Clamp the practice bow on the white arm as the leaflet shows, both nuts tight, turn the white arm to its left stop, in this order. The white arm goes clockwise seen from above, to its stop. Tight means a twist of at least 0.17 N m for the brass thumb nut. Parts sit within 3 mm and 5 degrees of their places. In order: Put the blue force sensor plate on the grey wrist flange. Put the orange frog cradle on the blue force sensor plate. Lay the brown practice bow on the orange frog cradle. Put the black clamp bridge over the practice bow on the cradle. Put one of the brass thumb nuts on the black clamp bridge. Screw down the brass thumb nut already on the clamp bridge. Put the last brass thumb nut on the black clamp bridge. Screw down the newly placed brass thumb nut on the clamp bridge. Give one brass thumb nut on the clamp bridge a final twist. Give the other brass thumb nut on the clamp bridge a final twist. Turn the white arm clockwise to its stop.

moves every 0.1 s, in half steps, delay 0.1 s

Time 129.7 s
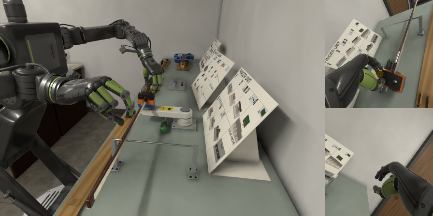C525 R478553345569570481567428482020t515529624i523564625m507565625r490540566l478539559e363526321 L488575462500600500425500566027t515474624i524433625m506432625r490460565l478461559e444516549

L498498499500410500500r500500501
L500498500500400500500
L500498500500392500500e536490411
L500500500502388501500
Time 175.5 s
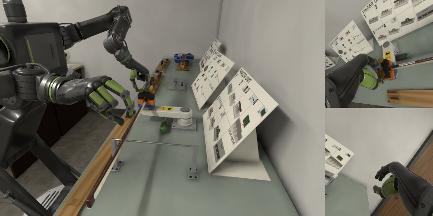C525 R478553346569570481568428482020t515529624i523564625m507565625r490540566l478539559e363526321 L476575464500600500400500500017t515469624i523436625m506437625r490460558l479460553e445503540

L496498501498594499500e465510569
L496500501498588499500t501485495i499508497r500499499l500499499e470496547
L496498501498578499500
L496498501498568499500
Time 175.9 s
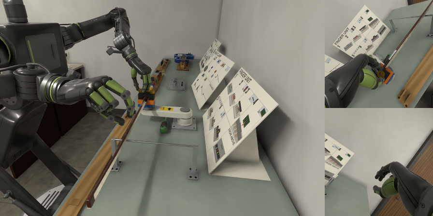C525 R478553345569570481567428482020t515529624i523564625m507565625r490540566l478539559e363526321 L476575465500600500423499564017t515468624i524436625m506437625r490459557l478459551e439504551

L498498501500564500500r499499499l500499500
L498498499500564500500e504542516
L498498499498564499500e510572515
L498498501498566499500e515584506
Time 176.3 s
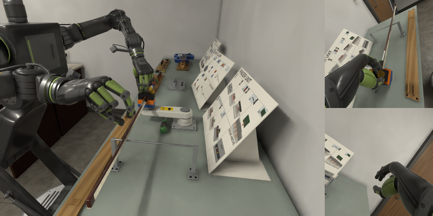C525 R478553345569570481567428482020t515529624i523564625m507565625r490540566l478539559e363526321 L476575464500600501462499592017t515468624i524436625m506437625r490458556l478458551e439512555

L496498501500574500500e522584488
L496500501500588500500e530576467
L496500501500600500500
L495498503500608500500
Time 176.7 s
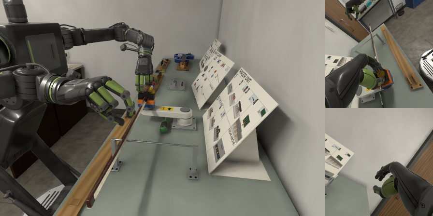C525 R478553345569570481568428482020t515529624i523564625m507565625r490540566l478539559e363526321 L476575464500600500520500598017t515468624i524436625m506437625r489458556l478458551e445527548

L495498503500612500500t501490497i499506499m500505499
L495498503500612500500t500497500i500502500m500501500e542502398
L495496503502592501500t500501500i500498500m500499500
L494496505502510499500t500502500i500496500m500496500
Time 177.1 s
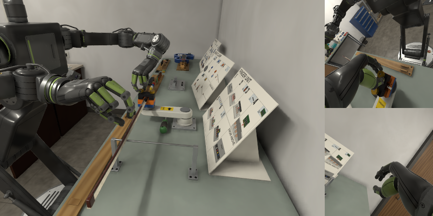C525 R478553345569570481568428482020t515529624i523564625m507565625r490540566l478539559e363526321 L476575464500600499585501552019t515470624i524436625m506437625r489458556l478458551e453529530

L496498505502430499500e480494561
L498498508502394499500i500500499m500498500
L498496506502386501500i500502500
L499496502500390500500t501501500i500501500m500499500r500502502l500501501e456482579
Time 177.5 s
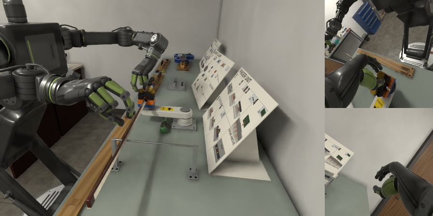C525 R478553346569570481567428482020t515529624i523564625m507565625r490540566l478539559e363526321 L476575465500600500552500585023t515472624i523434624m506433625r489458556l478458551e446528546

L500498500499394498500e458458565
L500498500499406498500r500500502l500500501
L498496499498418499500t500501500i500499500r500500503l501500501
L496498501500426500500r500500504l500500503
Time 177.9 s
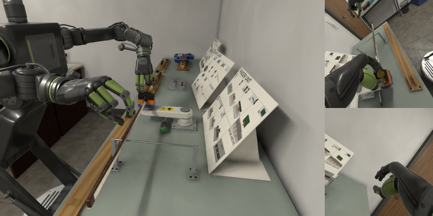C525 R478553345569570481567428482020t515529624i523564625m507565625r490540566l478539559e363526321 L476575464500600500480499598025t515473624i523434625m506433625r490459558l478459552e440520556

L496498501500428500500t500501500r500501504l501502505e494458500
L496498501500428500500r500500504
L496496499500428500500i500499500r500500502l500500502
L498498499500420500500r500500502l500500502e520486468
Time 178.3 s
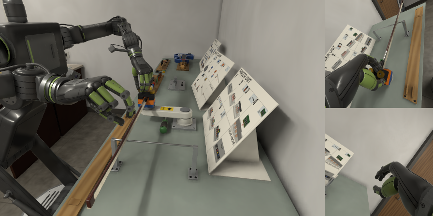C525 R478553345569570481567428482020t515529624i523564625m507565625r490540566l478539559e363526321 L475575464499600500432499573026t515474624i523433625m506433625r490460563l478460557e440514554

L500498500500412500500r500500502
L500498500500404500500e537482429
L498498499500394500500
L498498499502390501500
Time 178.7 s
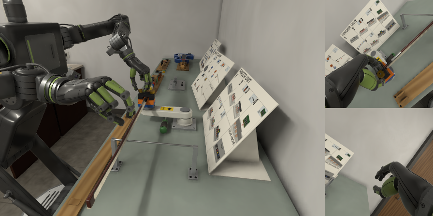C525 R478553345569570481568428482020t515529624i523564625m507565625r490540566l478539559e363526321 L476575464500600499401500514026t515474624i523432625m506432625r490460565l478460559e447510541

L499500502502388501500l501501501e537496394
L499502502502386501500t500496500i500503500m500505500e528490396
L497502503501388502500e513466398
L497500503501412502500t500496500m500505500e502456415
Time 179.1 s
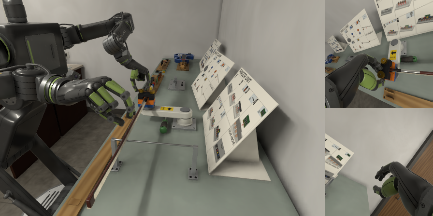C525 R478553345569570481567428482020t515529624i523564625m507565625r490540566l478539559e363526321 L476575464500600499423500436023t515472624i524434625m506435625r490460566l479461560e452507519

L499496502502456501500t500499500i500503501m500500499
L497498503t500501500i500503501
Lt500499500i500499500m500502499
Lt500492498i500501499m500505499r500500499l500499499
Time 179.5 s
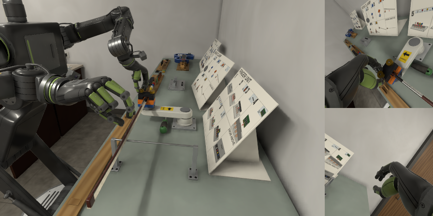C525 R478553345569570481567428482020t515529624i523564625m507565625r490540566l478539559e363526321 L476575464501600500445500416021t515471624i524436626m506435625r490460566l479461560e452504514

L498498501t501487496i499504498m500507498r500500497l501500497
Lt500493498i499503499m500504499l501500497
Lt500492498i499503499m499505499r500500497l501500497
L500498500t500491498i499504499m499506498r500500497l501500497
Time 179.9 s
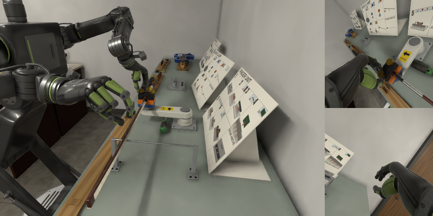C525 R478553345569570481567428482020t515529624i523564625m507565625r490540566l478539559e363526321 L476575464500600500445500417018t515469624i523436625m507437625r490460563l479461557e452504514

Lt501490498i500505499
L498498501t501489497m500507498r500500497l500500498
Lt501488497l500500498
L498498501500508500500t501488496i499506498m500508497r500499497
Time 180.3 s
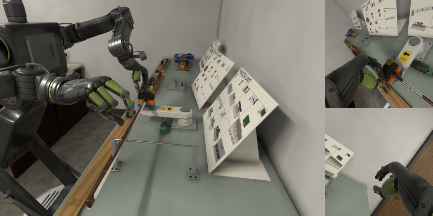C525 R478553345569570481567428482020t515529624i523564625m507565625r490540566l478539559e363526321 L476575464500600500445500417017t515469624i524436625m506437625r490460559l479461554e452504514

L498500501500546500500l500499498
L498500501498588499500t500490497i499505498m500507497r500499498e487486561
L498498501498608499500t501488497i499505499m500508497r500499499l500499499
L496498501498612499500t501486496i499506499r500499499l500499499e475498595
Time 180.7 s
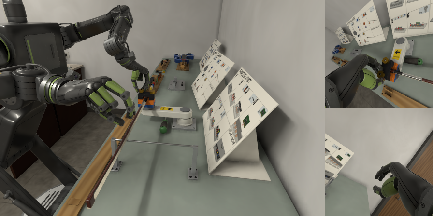C525 R478553345569570481568428482020t515529624i523564625m507565625r490540566l478539559e363526321 L476575464500600500410500457017t515469624i524437625m506438625r490459557l479460552e449502526

L496498501498612499500t501484495i499507498m500509496r500499499
L496500501500610500500r499499499l500499499e464512598
L496500501500600500500t501485496r499499499
L496498501498590499500e468506561
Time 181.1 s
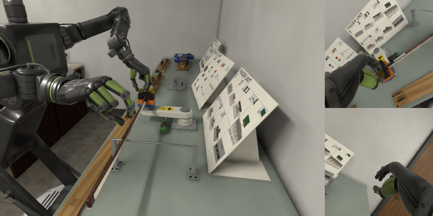C525 R478553345569570481568429482020t515529624i523564625m507565625r490540566l478539559e363526321 L476576464500600501406499535016t515468624i524437625m506437625r490458556l478459551e443504545

L496498501498582499500
L496498501498572499500e482498526
L498498501498566501500t502487496i499506499r500499500
L498498501500562500500m500509497e497524516
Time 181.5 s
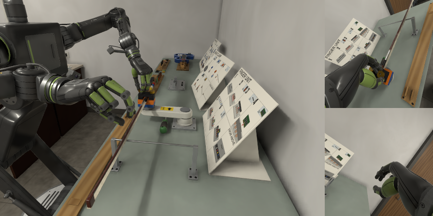C525 R478553345569570481568428482020t515529624i523564625m507565625r490540566l478539559e363526321 L476576464500600500440500580016t515468624i524437625m506437625r490457556l478458550e438504552

L498500501500562500500t502488496i499505499e508560517
L498500501500566500500t501489496m500508497e513580512
L498500501498568499500t501490497i499504499m500507497e517582499
L498500501500578500500e524582480
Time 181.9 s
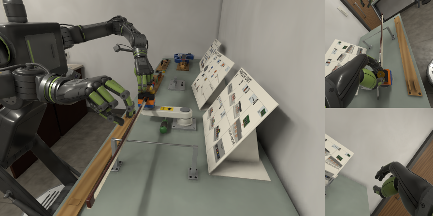C525 R478553345569570481568429482020t515529624i523564625m507565625r490540566l478539559e363526321 L476575464500600500484500599017t515469624i524437625m506438625r490457556l478458550e440518554

L497500503500594500500t501488497
L497500503500604500500t501487496i499505498m500508497
L497500503500610500500
L497500503500612500500t500494498i500502499m500504498
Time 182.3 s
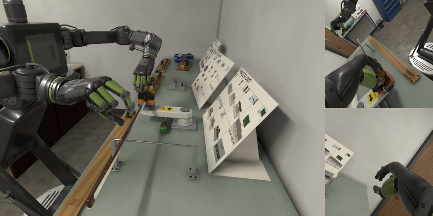C525 R478553345569570481568428482020t515529624i523564625m507565625r490540566l478539559e363526321 L476575464500600500556500583017t515469624i523437625m505438625r490457556l478458550e448529542

L497498503500612500500t500501500i500500501m500499500e538502397
L497496503500562500500t500502500i500498500m500498500
L497496503502472499500t500503500i500495500m500496500
L496498505502410499500t499502500m500496500e473496578
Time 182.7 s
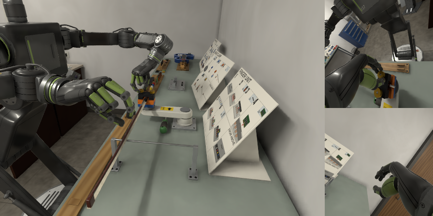C525 R478554345569570481568429482020t515529624i523564625m507565625r490540566l478539559e363526321 L476575464500600500582500557022t515472624i524435625m505436625r490457556l478458550e452529532

L498496508500390500500
L498496506500388500500t500501500r500501502l500501501e456484587
L498496501501390498500r500502503l500501503
L499496498499398498500m501500500r500501503e460458559
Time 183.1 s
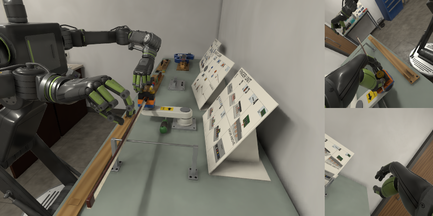C525 R478553346569570481567428482020t515529624i523564625m507565625r490540566l478539559e363526321 L476575465500600501516499599027t515473624i524432625m505432625r490458558l478459552e444526551

L499496498496412499500m501500500
L496496501498422499500r500500502l501500502
L496496501500426500500l501502503
L496496501500428500500r500503504l501502503e497460495
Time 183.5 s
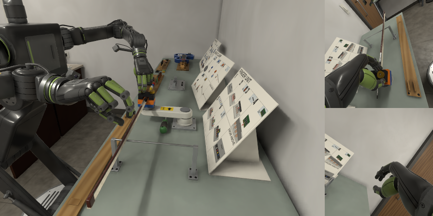C525 R478553345569570481567428482020t515529624i523564625m507565625r490540566l478539559e363527321 L476575464500600501455499589027t515474624i524432625m506433625r490458560l478460555e439518556

L496498499500430500500r500502504l501501503
L498498499500426500500
L498500499500416500500r500500502l500500502e523486463
L498496499500408500500
